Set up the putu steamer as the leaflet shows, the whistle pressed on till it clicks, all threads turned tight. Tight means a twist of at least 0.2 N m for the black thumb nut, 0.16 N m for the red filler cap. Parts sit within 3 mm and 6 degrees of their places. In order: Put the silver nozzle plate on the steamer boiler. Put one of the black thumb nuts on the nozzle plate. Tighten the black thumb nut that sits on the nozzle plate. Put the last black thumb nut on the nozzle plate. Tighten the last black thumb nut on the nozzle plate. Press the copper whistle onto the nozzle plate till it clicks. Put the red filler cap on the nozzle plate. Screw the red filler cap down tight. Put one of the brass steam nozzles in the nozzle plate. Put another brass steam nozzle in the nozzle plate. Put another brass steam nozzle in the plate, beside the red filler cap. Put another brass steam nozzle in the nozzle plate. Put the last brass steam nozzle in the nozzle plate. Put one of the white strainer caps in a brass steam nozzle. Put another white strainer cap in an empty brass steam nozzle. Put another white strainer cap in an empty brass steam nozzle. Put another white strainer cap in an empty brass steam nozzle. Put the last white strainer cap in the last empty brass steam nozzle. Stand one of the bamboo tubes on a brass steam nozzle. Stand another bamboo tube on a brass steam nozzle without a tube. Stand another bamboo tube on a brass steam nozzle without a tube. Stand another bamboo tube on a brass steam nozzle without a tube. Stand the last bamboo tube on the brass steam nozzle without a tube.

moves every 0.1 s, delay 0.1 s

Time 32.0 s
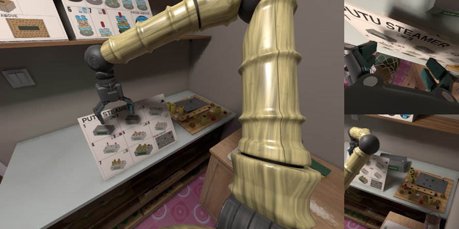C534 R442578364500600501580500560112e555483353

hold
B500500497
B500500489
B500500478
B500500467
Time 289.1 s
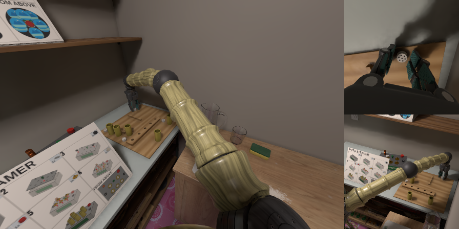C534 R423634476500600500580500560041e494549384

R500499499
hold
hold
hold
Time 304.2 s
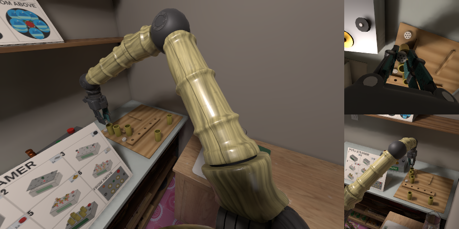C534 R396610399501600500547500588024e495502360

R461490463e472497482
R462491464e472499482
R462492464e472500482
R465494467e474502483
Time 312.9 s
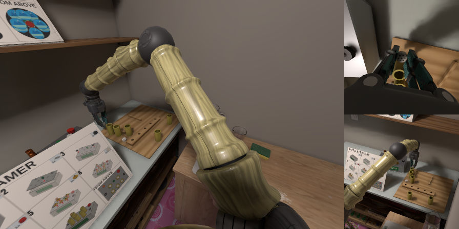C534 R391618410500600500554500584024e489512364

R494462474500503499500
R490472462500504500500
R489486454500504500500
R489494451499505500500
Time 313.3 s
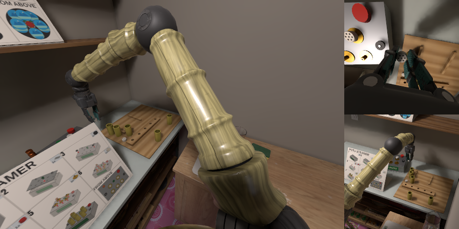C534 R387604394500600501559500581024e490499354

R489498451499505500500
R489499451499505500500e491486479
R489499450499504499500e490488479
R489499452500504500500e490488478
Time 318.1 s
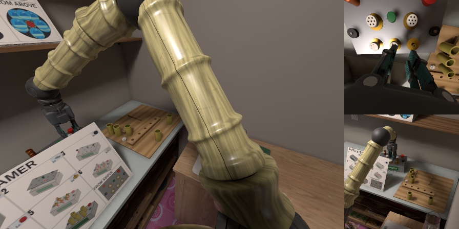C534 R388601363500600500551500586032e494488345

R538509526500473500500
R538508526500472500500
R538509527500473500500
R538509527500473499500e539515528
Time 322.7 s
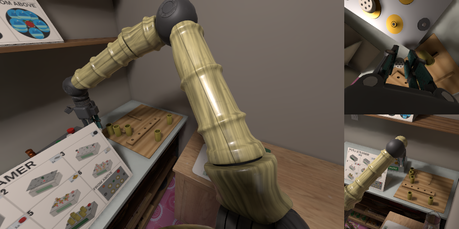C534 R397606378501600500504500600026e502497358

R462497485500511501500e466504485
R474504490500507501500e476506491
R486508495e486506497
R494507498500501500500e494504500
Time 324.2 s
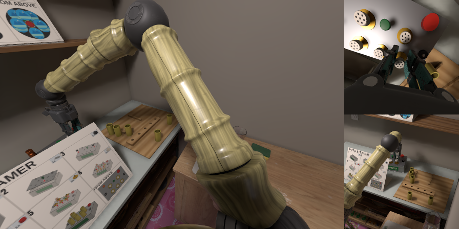C534 R379608371499600500523500597026e486500352

R500505500
R500505499
R500506500
R499505500
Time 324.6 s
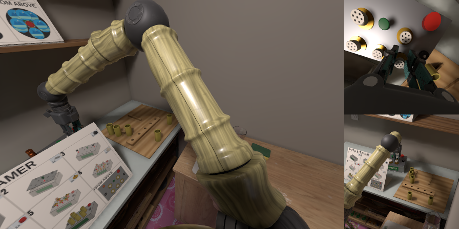C534 R379610371499600501523500597026e485500352

R499505500
R500504499
R500500500
hold
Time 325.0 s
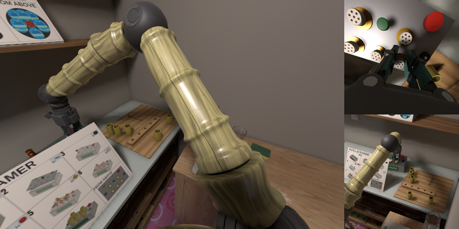C534 R378611371499600501523500597026e484501352

R500500500
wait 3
R500500500500500500510
R500500500500500500509
hold
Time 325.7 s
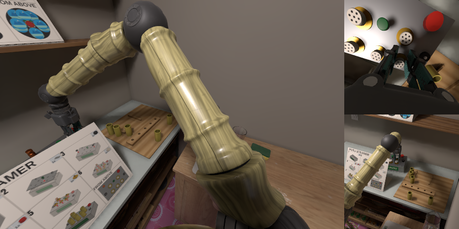C534 R379611371499600501523500597027e484500352

hold
hold
hold
R500492500
R501484501500500500518
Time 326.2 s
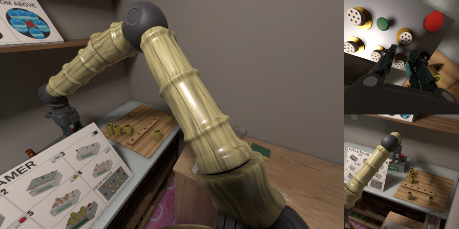C534 R379611371499600501523500597035e485500352

R505481507500501500500
R511484515500502500500
R519493527499504500500
R526502536499505500500e521504516
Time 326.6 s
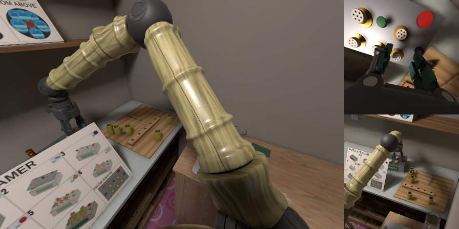C534 R382604376499600501525500597053e490498353

R529507540500506499500e521506517
R529508541500507499500e520506516
R528507540500506499500e518506515
R527509538500506499500e516507514
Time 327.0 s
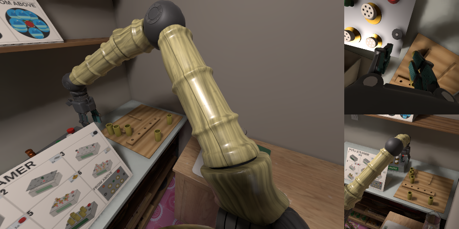C534 R395607393499600500534501594053e499501360

R521514529e511508511
R514517518501502500500e505508508
R506511508
hold
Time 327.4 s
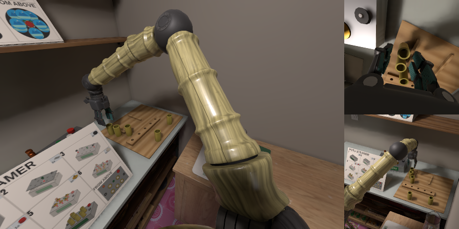C534 R402612404500600500539501592053e503503364

hold
hold
R500500500
R500500500e507509510
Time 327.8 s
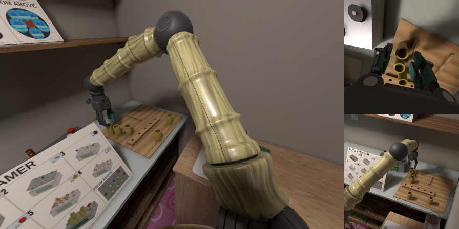C534 R403613405500600500539500592053e503504364

Re515519520
R500501500e518524524
Re517526523
Re516527522
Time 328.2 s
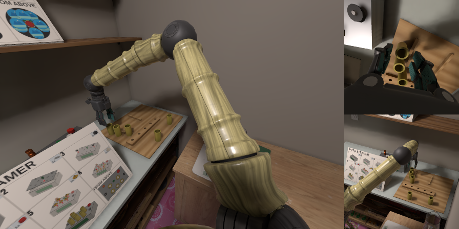C534 R403613405500600500539500592053e510513373

Re515528521
R500500500499500500500e514529520
Re513531519
R499500499e511532517
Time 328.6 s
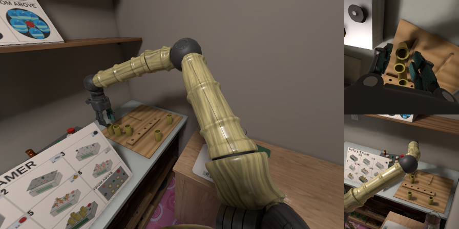C534 R403613405500600500539500592053e516526382

Re510532516
Re507523511
hold
hold
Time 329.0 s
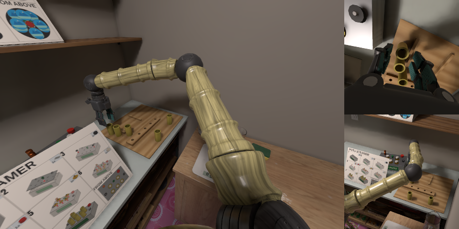C534 R403613405500600500539500592053e519535387

hold
hold
R501513501
R501524501
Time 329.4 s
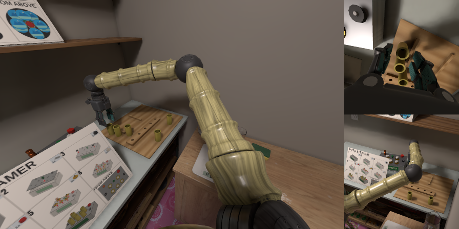C534 R403614405500600500539500592053e519536387

R500526501e498512504
R500520500e499510503
R500511499e500506502
hold
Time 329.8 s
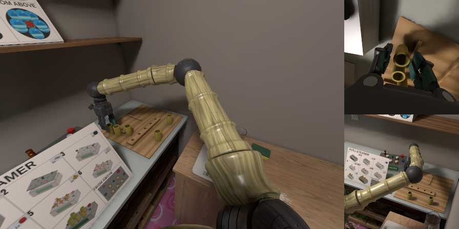C534 R403623405500600500539500592053e518539388

hold
R500500500500500500460
R500500500500500500460
R500500499500500500460
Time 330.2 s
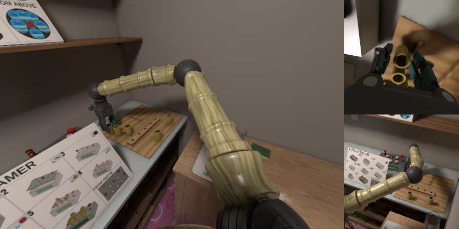C534 R403624405500600500539500592048e518540388

R500499499500500500461
hold
hold
R500500500
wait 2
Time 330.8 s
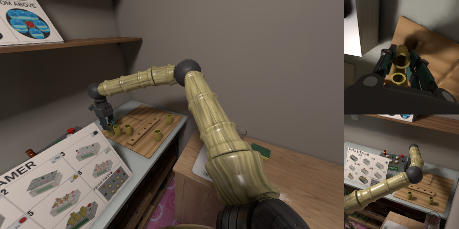C534 R403624405500600500539500592035e518540388

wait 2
R500488499
R499475498500501500500
R493465491500504500500e497484493
R486461482500506499500e491483491
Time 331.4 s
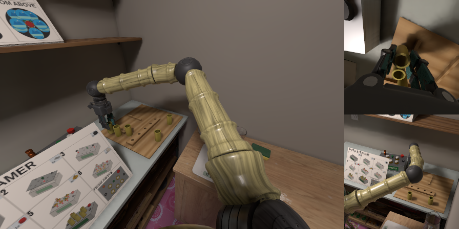C534 R402617404500600500540501592035e518535387

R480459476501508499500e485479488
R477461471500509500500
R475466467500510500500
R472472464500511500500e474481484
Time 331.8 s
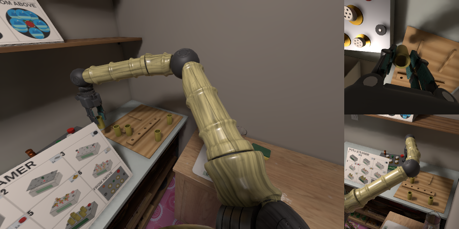C534 R394600393500600500552500586035e510525380

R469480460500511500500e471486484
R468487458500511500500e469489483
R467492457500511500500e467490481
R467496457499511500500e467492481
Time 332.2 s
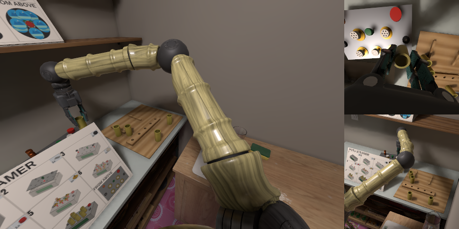C534 R380592376500600500566499575037e497519372

R467499457500510500500e466494480
R467501458500509500500e467495479
R470502461500508501500e470497481
R475505466500507501500e474500484
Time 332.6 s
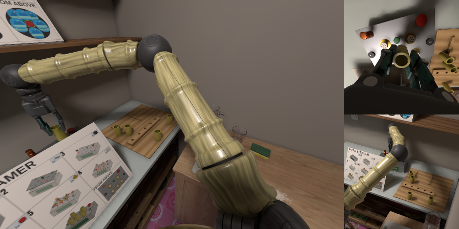C534 R366591357501600500576499565035e482517363

R484509478500504501500
R491512488499502500500
R497508496
hold
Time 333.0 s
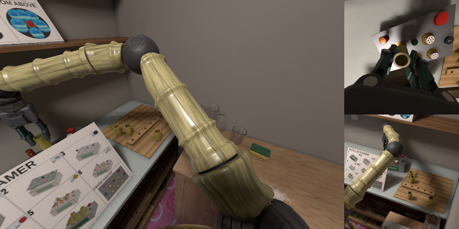C534 R359595349500600500580500560035e477518360

hold
hold
hold
hold
hold
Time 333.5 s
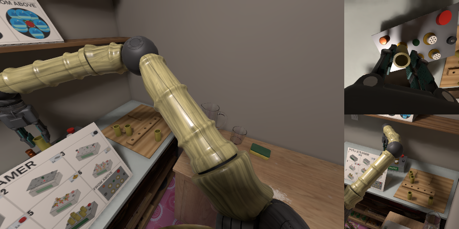C534 R359596349500600500580500560035e476518360

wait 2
R500500500501500501500
R500501500
R500502500501500501500
R500504500
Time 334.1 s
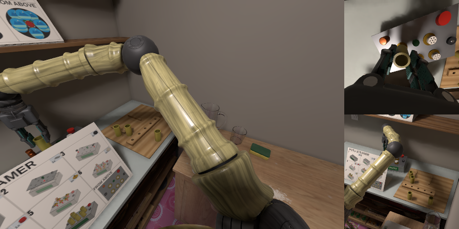C534 R359596349499600501580500560035e477518360

R501505500
R501505500
R500505500
R500505499
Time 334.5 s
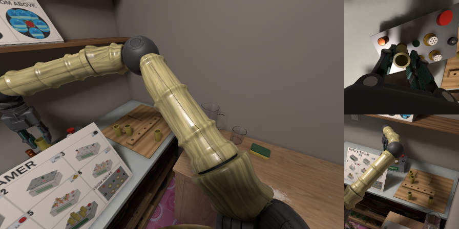C534 R359598349499600501580500560035e477519361

R500505499
R500504500
R500504500
R500505499
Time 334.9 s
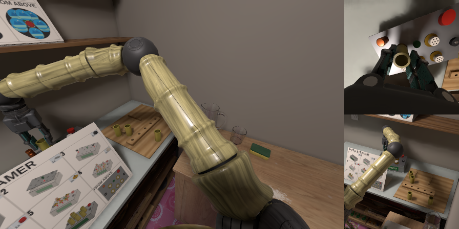C534 R359600349499600501580500560035e476519361

R500505499
R500505500e499505503
R500503500
R500502500
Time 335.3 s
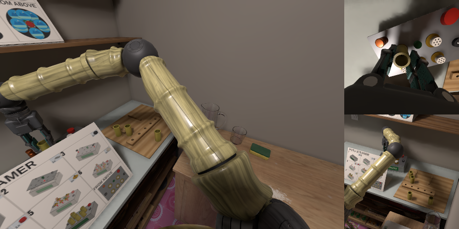C534 R359602349499600501580500560035e476520362

hold
hold
R500500500
hold
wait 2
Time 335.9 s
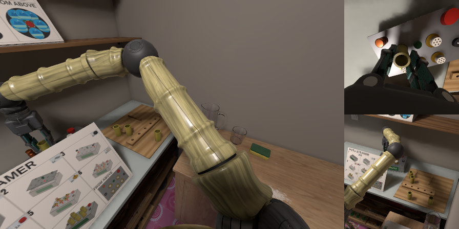C534 R359602349499600501580500560035e476521362

R500500500500500500510
hold
hold
hold
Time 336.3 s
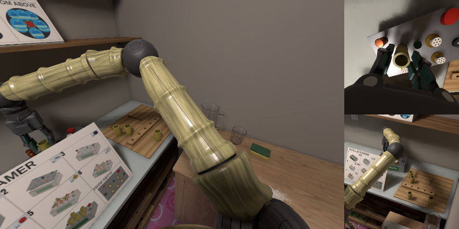C534 R359603349499600501580500560045e476521362

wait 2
R500487500
R501475501500500500508
R509474508500499500500e512490502
R519483517500497500500e521494510
